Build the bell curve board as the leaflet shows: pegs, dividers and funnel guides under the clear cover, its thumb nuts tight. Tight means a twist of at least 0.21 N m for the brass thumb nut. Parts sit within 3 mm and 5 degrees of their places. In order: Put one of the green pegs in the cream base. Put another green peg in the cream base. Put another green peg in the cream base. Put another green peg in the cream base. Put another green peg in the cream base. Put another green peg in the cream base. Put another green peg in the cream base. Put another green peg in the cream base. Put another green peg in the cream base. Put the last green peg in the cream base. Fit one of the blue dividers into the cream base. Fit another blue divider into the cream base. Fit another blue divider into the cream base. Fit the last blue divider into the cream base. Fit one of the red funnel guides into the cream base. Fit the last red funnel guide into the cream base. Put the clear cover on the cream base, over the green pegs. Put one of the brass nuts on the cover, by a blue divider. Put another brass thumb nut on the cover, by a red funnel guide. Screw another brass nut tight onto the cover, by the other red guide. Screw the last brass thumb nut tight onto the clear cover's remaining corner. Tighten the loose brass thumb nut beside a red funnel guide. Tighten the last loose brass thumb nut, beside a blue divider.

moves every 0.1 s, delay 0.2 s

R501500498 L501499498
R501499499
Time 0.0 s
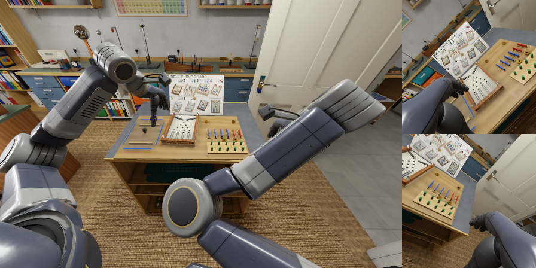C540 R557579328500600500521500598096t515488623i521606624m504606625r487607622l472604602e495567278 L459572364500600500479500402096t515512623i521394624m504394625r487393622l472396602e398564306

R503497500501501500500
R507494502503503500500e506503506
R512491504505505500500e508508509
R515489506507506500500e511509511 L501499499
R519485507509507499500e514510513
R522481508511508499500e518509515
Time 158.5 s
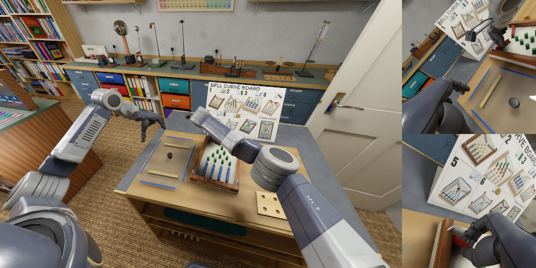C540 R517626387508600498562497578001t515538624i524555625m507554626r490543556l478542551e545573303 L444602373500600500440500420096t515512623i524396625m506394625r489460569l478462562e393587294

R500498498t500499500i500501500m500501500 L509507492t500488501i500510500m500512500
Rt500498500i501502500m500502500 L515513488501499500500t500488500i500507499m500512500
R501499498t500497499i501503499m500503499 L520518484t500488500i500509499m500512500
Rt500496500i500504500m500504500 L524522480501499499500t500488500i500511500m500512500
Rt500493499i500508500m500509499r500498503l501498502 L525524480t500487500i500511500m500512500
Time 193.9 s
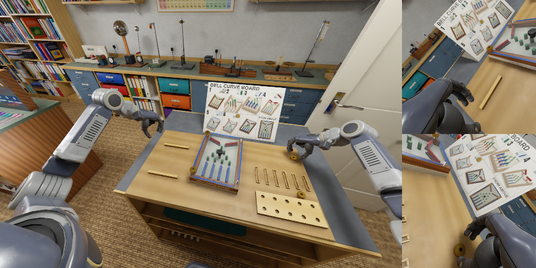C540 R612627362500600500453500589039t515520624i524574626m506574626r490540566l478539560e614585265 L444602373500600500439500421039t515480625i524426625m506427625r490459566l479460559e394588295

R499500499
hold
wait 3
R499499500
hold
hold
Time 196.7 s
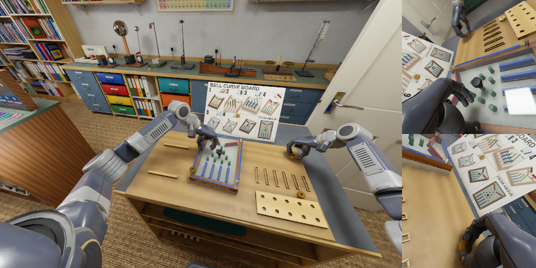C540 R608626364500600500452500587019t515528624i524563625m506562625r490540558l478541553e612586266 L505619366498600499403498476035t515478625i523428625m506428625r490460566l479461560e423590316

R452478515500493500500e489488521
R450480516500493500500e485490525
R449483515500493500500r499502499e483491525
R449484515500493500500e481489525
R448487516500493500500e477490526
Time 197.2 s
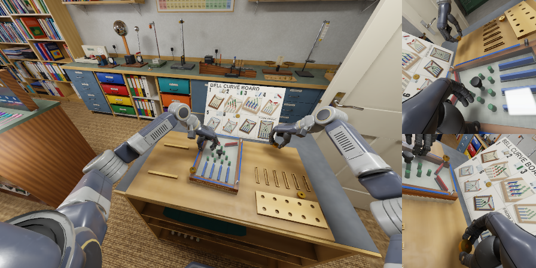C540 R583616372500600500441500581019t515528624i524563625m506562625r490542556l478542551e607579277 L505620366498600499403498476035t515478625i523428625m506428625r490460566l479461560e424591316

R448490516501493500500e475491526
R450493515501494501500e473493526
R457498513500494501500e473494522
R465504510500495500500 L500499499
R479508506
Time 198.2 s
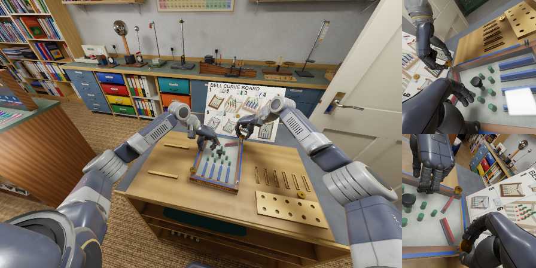C540 R550615383500600500429500571019t515528624i524563625m506562625r490543556l478542551e590576292 L505620366498600499403498476035t515478625i523428625m506428625r490460566l479461560e424591316

hold
hold
L499499499
hold
hold
hold
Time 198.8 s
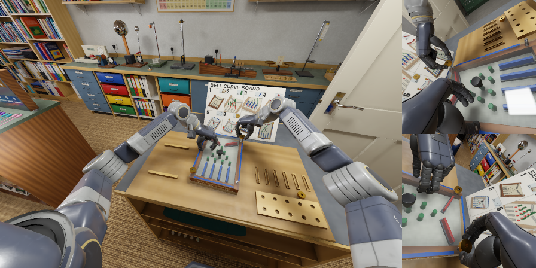C540 R551615383500600500429500571019t516529624i524563625m506562625r490543556l478542551e590576292 L505620366498600499403498476035t515478625i523428625m506428625r490460566l479461560e424591316

R500499498500500501500
R501500498499500502500
R501501499498500502500
R500503501
R500503501
R500502499
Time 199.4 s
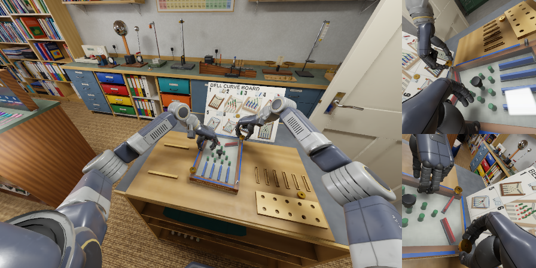C540 R551616383498600498429500571019t516529624i524563625m506562625r490543556l478542551e589576293 L505620366498600499403498476035t515478625i523428625m506428625r490460566l479461560e424591316

R500502498
R500502498
R500502498
R500502499
R500502499t501516495m500494498
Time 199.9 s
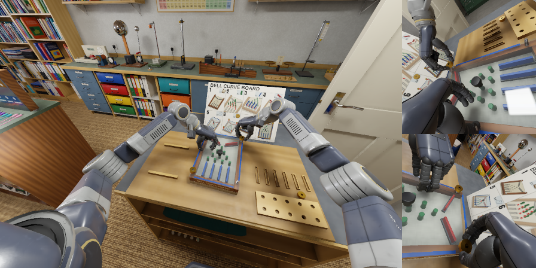C540 R551618383498600498429500571019t516529624i524563625m506562625r490543556l478542551e589577293 L505620366498600499403498476035t515478625i523428625m506428625r490460566l479461560e424591316

R499503498
hold
hold
R500499499
hold
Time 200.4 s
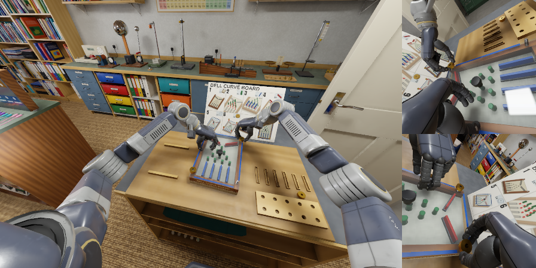C540 R551619383498600498429500571019t515529624i524563625m506562625r490543556l478542551e589578292 L505620366498600499403498476035t515478625i523428625m506428625r490460566l479461560e424591316

hold
R487500499501500500500t501508498i499495499m500497499 L500503499
R476500500t500501500i500499500m500499500 L500507499
R472500506501499499500t501501500i500504501m500503501 L499508499
R477501514t502503499i501507500m500505500 L497508499
R490500520501500499500t498503499i500506500m500506500 L497509500i501500501
R502500520501500499500t497497499i500509500m500509500r500499502l500499501 L498510500
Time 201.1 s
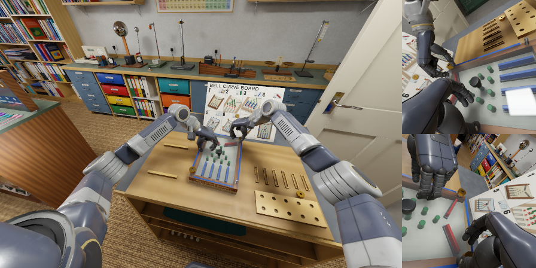C540 R542620386499600499429500571027t518522625i524565625m506564625r490543556l478542551e583577297 L505621367499600500403499476035t515478624i523428625m506428625r490460566l479461560e424592316

R512501514t497495499i500507500r501497503l500500503
R517501506t496493500m500505500r500498506l500499504
R519501496i500501500r500499504 Lt498502500
R517501488t497491501l501498505e522505490
R510502481t499489501r500500502l501498503
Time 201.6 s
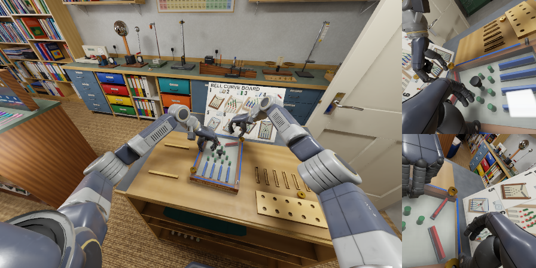C540 R547619392500600501429499571032t514526623i524573625m506573625r490540561l478541555e578574299 L506621367500600500403500476035t516477624i524428625m506428625r490460566l479461560e424592316

R499501479t502489501r500500502l501499503
R487500484t504494501r500500502 Lm500499501
R482500492t503498501r500500502
R482501502t502504500r500500502l500500501 Lt498500501
R485500511t501508500r500500502
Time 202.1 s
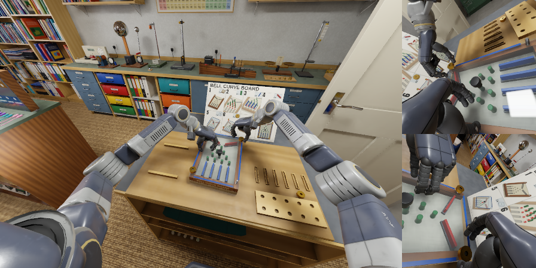C540 R545620385500600500429500571046t514512625i524573625m506573625r490540564l479539559e587578295 L506621367500600500403500476035t516479624i524429625m506429625r490460566l479461560e424592316

R493499517t500509500 Lm500499501
R501499519t497511499 L497511499t497501500
R512500515t494510499
R520501508t492505499
R521501498t493500500
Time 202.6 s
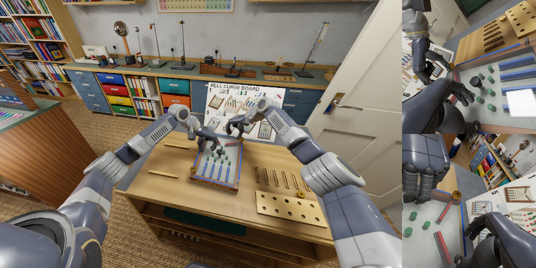C540 R543620392499600500429500571033t519525624i524573625m506573625r490540566l478539560e577574300 L506621367500600500403500476035t516477625i524428626m506428625r490460566l479461560e424592316

R517501489t495496501
R509501483t497493501
R500501480t501490502e524508487
R489502483t504489502 Lt496501499m500499500
R481501490t508493501 Li500499500
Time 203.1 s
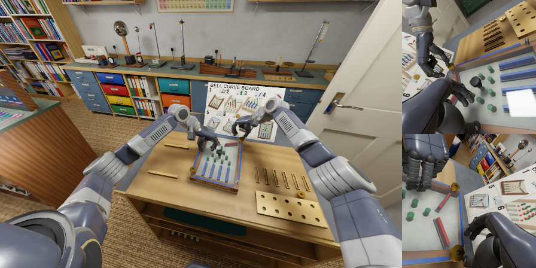C540 R549620387500600501429500571034t506524623i524573625m506573625r490540566l478539560e586577295 L506621367500600500403500476035t516478625i524429625m506429625r490460566l479461560e423592316

R479500501t510498500
R481500510t509504500
R489499517500500500500t506509500 Lt500501501
R499499519t501513499 Lt502496500i500502500m500502500r500500499l500500499
R510499516t496512499 Lt503492499i499504499m500505499r500500497l501500497
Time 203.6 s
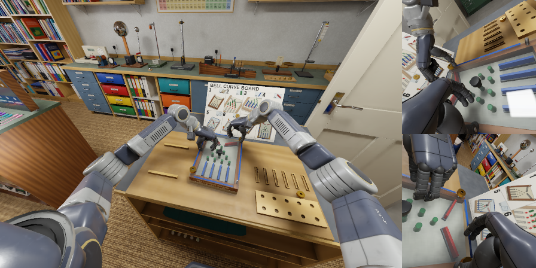C540 R542620388500600499429500571047t522511625i524573625m506573625r490540566l478539560e581576298 L506621367500600500403500476035t513478624i524428625m506428625r490460566l479461560e424592316

R519501509t494508499 Lt503490498i499506499
R521501498t493502500 Lt502492499r500500497l501499497
R519502489t492497501 Lt502495500i500504500r500500497l501500497
R512502483t493492502 Lt500501501i500502501m500499501r500500497
R503502479t496485503 Lt500504501i500501501m500498501r500500497l500500498
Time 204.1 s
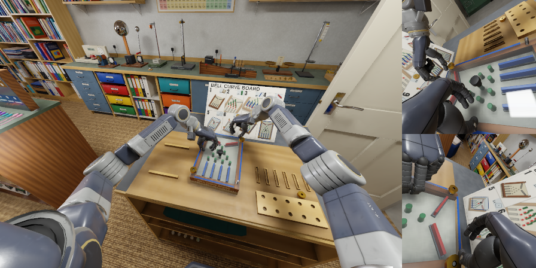C540 R548620391500600501429500571023t516535622i524573625m506573625r490540566l478539560e581575298 L506621367500600500403500476023t515470623i524430624m506433624r490460562l479460556e424592315

R491503481t501482503 Lt500505501i500500501m500497501r499499498l499499499
R482502487t506482503 Lt500505501i500499501r499499500l499499500
R478501498t511491502 Lr500499502l500500502
R480500509t511499501 Lt500505501i500497501
R489499517t510506500 Lr500500502l501501503
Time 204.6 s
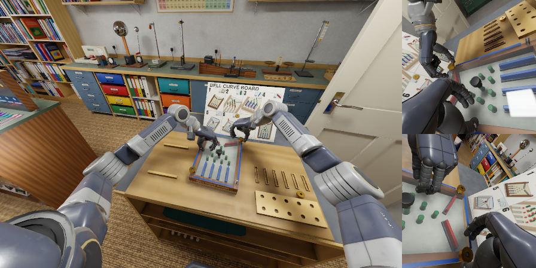C540 R544620385500600500429500571049t509509625i524573625m506573625r490540566l478539560e585579295 L505621367500600500403500476026t515472623i523432625m506431625r490459560l478460554e423592316

R498499519t505512500 Lr500501502
R509500516t498515499 Lm500499501
R518500510t492514499 Lr500500502l500500501
R522501500t487512499 Lt500504501
R521501491t487502500e520503491 Ll500500501
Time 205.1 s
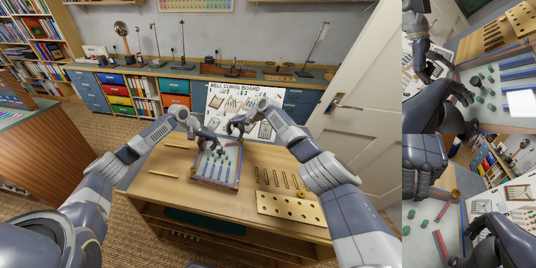C540 R545620392500600500430500571035t528523623i524573625m506573625r490540566l478539560e577574300 L506621367500600500403500476029t515473624i523429625m506429625r490460564l479461557e424592316

R514503483t489494501e526507488
R507501480t490486503 Lm500499500
R505495483t493477505
R506489488t499470507
R505492489t505470506
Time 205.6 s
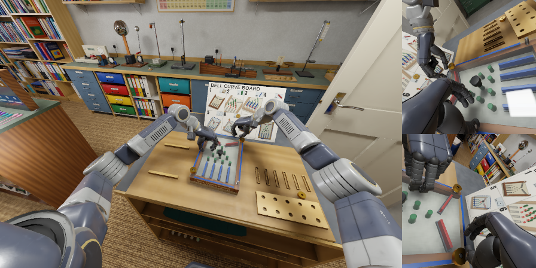C540 R549619386500600501429499571019t506539619i524573625m506573625r490540566l478539560e587577294 L506621366500600499403500476030t516474624i524430625m506429625r490459565l479461558e424592315

R504498492t507489502
R503507496t505503500
R500512499t504508499
R500509500
hold
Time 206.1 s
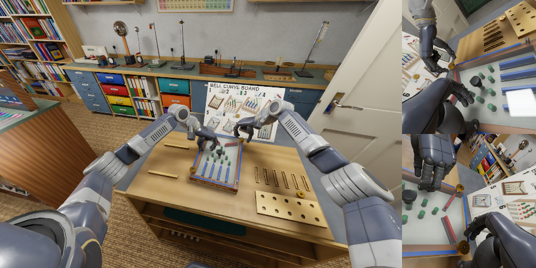C540 R551620383500600500429500571041t514517625i524573625m506573625r490540566l478539560e590578293 L505621367499600500403499476030t515475624i523431625m506429625r490459565l479461558e424592316

hold
Rt500501500
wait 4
R500501500500502500500t500505500i500495500m500495500
R500501499500503500500
R500501499500503500500i500495500m500495500
R500500499500503500500t500504500i500495500m500495500
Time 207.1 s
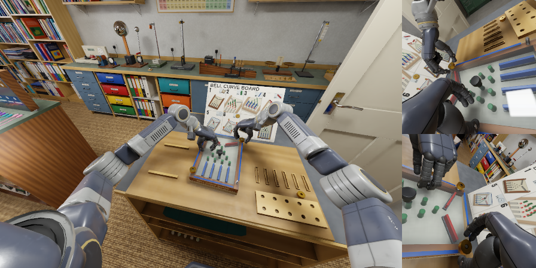C540 R551621383500600500431500572031t515524624i524569625m506569625r490540566l478539560e590579292 L505621367499600500403499476030t515475624i523430625m506429625r490459565l479461558e424592316

R499500499500504500500t500504500i500495500m500495500
R499500500500504500500t500504500i500495500m500495500
R499500500500503500500t500499500i500495500m500495500
R499500500500503500500t500501500i500499500m500499500
R500501500500504500500t501513497i499495498m500496498r500500499l501500499
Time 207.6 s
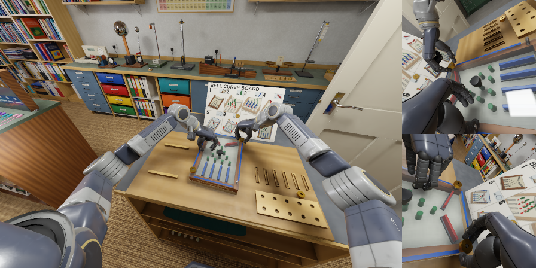C540 R551621383500600500436500577022t515526625i524563626m506563626r490540566l478539560e591580292 L505621367499600500403499476030t515475624i523431625m506429625r490459565l479461558e424592316

R500501499500505500500t503525492i498491496m499491495r500500497l501500497
R500500499500513500500t504532488i498486495m499487494
R499500500500522500500t505529489r500500497l501500497e508496496
R499499500500525500500i498485495m500486494r500500497l501500497
R500499500500526500500t508529489i497486495
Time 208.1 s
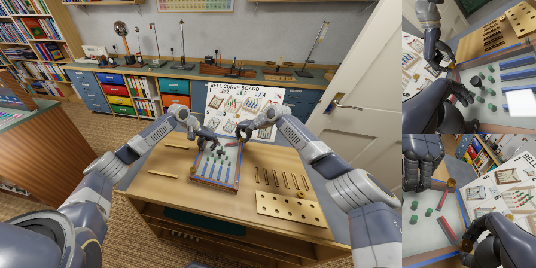C540 R551621383500600500453500588018t512529624i524562625m506562625r490540563l479539557e594579290 L505621367499600500403499476030t515475624i523431625m506429625r490459565l479461558e424592316

R500500501500526500500r500500497l500500498
R499500500500526500500t509529489r500501497l500500498
R499499500500527500500
R499500500500527500500t510529489r500501498l500501498e491492508
R500500500500527500500
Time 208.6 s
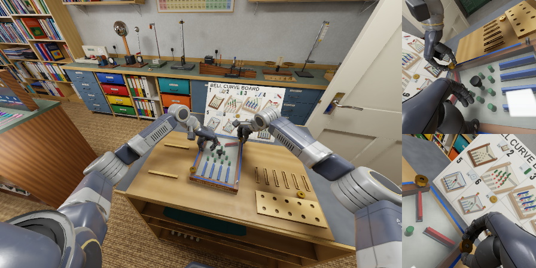C540 R551621383500600500499500600018t510529624i524561625m507563625r490541558l479539553e594577291 L505621367499600500403499476030t515475624i523430625m506429625r490459565l479461558e424592316

R500499500500525500500t513529489m498485493r500501498
R501499500500516500500
Ri498489496m498483492r499501499l500501499
hold
hold
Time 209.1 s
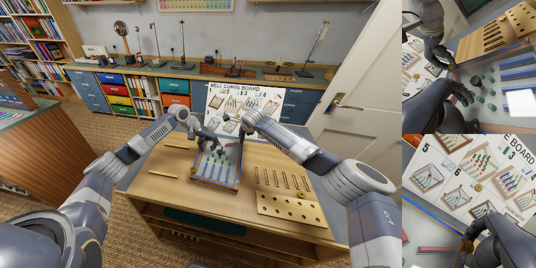C540 R550621383500600501531499595017t514529624i524559625m507564626r490542556l479540552e590575294 L506621367500600500403500476030t515474624i523430625m506428625r490459565l479461558e424592316

R502500500499512500500
R502500500499523500500
R502499499500526500500e479492513
R502499499500526500500
R502500499500527500500
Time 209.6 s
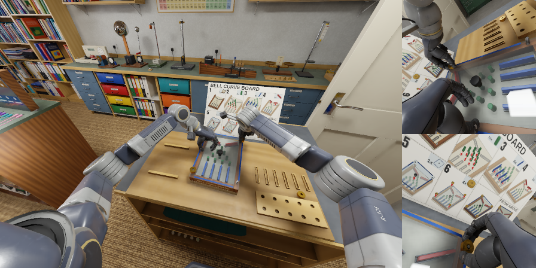C540 R550621383500600500554500584017t515530624i524560625m507564625r490542556l478541551e584574297 L506621367500600500403500476030t515474624i523430625m506429625r490459565l479461558e424592316

R502500498500525500500
R502499498499516500500i498490497m498481492r500501500l500501500
hold
hold
Rt511528489i497491496m497479490
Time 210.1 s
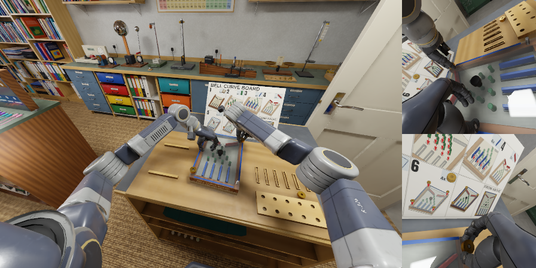C540 R550621383500600500578500562017t512530624i524559625m508566626r490543556l478542551e574572301 L506621366500600500403500476030t515474624i523430625m506429625r490459565l479461558e424592315

R501500499500500500500
hold
Rt512528489
hold
R500500499500500500500
Rt513528488
hold
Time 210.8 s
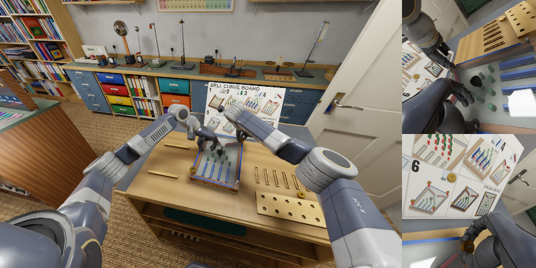C540 R550621384500600501578499563018t512530624i523559625m508566626r490543556l478542551e574572301 L506621367500600500403500476030t515474624i523430625m506429625r490459565l479461558e424592315

hold
R501500498t504523491m498479490
Rt493512496i499491497m499485494
Ri499490496m499485494
Rt495509497m498485494
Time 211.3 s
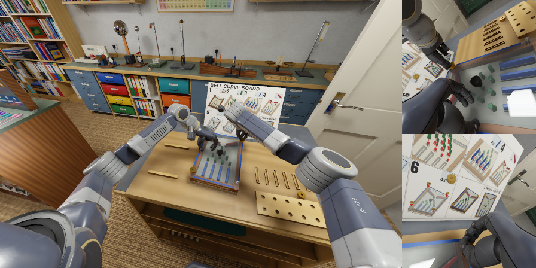C540 R550621384500600501578499563000t527548617i522556624m507561625r490543556l478542551e574572300 L505621366499600499403499476030t516475624i523431625m506429625r490459565l479461558e424592315

Rt495504498i499493497m498487494l500499501
Rt493492502i500502500m499496497r500499504l500500502
Rt491478505i500511502m500504499r500498509l501497505
Rt490475506i500513502m500507500l501498504
Rt489473506m499507500
Rt487477504m499505500r500500502l500500502
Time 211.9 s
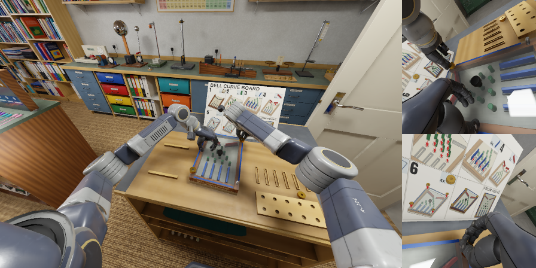C540 R550620384500600502578499563013t525538621i523566626m507566625r490541564l478539556e574572301 L506621366499600500403499476030t515474624i523430625m506429625r490459565l479461558e424592315

Rt494493501i500501500m499502500
Rt499502500m500499500
Ri500499500l501500502
Rt502505500
hold
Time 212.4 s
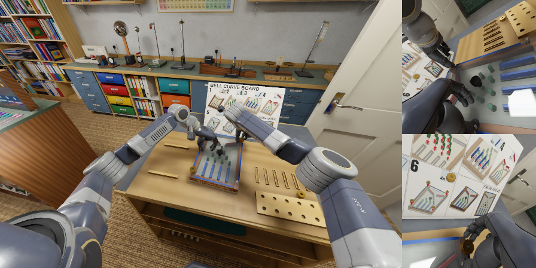C540 R550621384500600501578499563033t514522624i523570626m506569625r490541566l478539558e574572301 L505621367500600500403499476030t515474624i523430625m506429625r490459565l479461558e424592316

Rl500500501
Rt500499500i501501499m500501500
R501500499t500495500i501505499m500505500
R502499498499502500500
Ri500503500
hold
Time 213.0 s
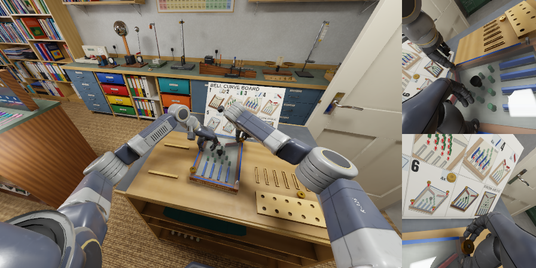C540 R550621383500600501578500563035t515522624i524572625m506572625r490541566l478539560e574572301 L506621367500600500403499476030t515474624i523430625m506429625r490459565l479461558e424592316

R501495499
R501488499
R504484495500496500500
R508484489500489500500
R512487483500485500500
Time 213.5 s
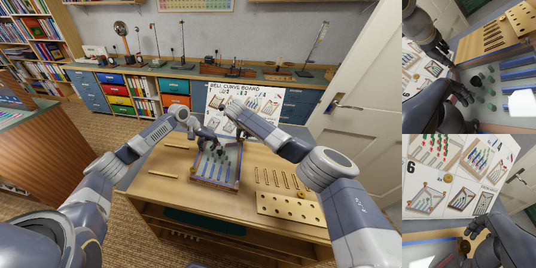C540 R551617383500600500578500562039t515520624i524574625m506574625r490541566l478539560e576571301 L506621367500600500403499476030t515474624i523430625m506429625r490459565l479461558e424592316

R514491480500483500500
R514495479500481500500e538503478
R514497479499481500500e536503476
R514499479499481500500e532504476
R514499479499481501500
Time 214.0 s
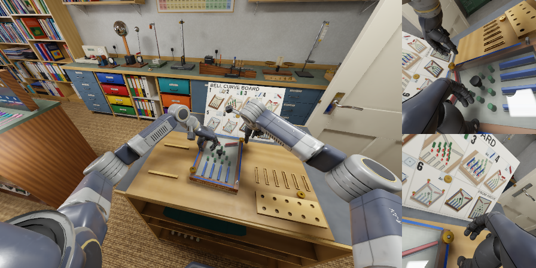C540 R558612373501600501556499583039t515520624i524574625m506574625r490541566l478539560e596572290 L505621367499600500403499476030t515474624i523430625m506429625r490459565l479461558e424592316

R514500479500482501500
R514500479500482500500
R514501479499481500500
R514502479499481500500e521506470
R514502479500482500500e519505470
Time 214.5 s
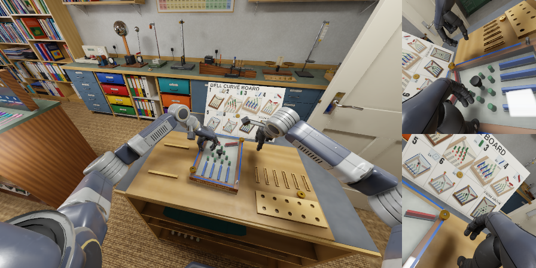C540 R565611362500600500524500597039t515520624i524574625m506574625r490541566l478539560e611576275 L505621367499600500403499476030t515474624i523430625m506429625r490459565l479461558e424592316

R514502479500482500500
R514503479499481500500
R515503480499481500500
R514503480500481501500
R514503479500482501500
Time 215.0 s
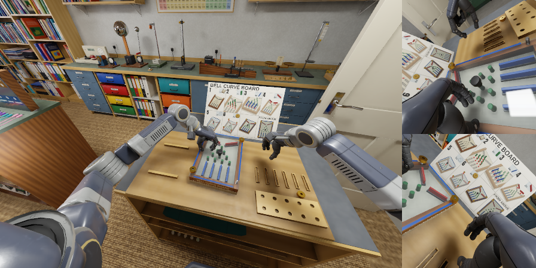C540 R573612350501600500488500599039t515520624i524574625m506574625r490541566l478539560e619580259 L505621367499600500403499476030t515475624i523430625m506429625r490459565l479461558e424592316

R514504479500482500500
R514504479500481499500e504505479
R514505480499481500500e503504482
R513506479499481500500e502506483
R513506479500481500500
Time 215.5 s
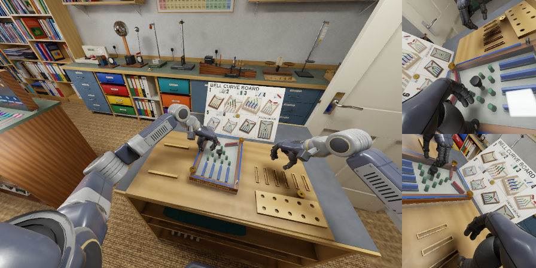C540 R581615339500600501455500589039t515520624i524574625m506574625r490541566l478539560e622584246 L505621367499600500403499476030t515475624i523431625m506429625r490459565l479461558e424592316

R514506480500481500500
R514507480499481500500
R513507479499481500500
R514509479500481500500
R514511479500481500500e500502493
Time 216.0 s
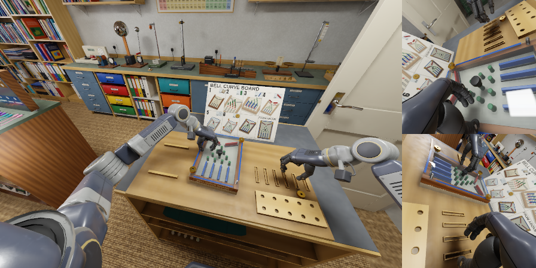C540 R589618328500600500427500568039t515520624i524574625m506574625r490541566l478539560e621588239 L505621367499600500403499476030t515475624i523431625m506429625r490459565l479461558e424592316

R513513480500482499500e500501494
R512515482500484499500e499503496
R508516487499488500500e498505498
R503515494499494500500e498505499
R500511499e499503500
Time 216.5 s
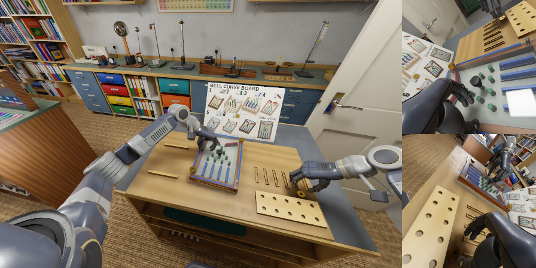C540 R596625317500600501409500541039t515520624i524574625m506574625r490541566l478539560e621591235 L505621367499600500403499476030t515475624i523431625m506429625r490459565l479461558e424592316

hold
R499500500
hold
Rt500501500
R499502501t500505500i500496500m500496500
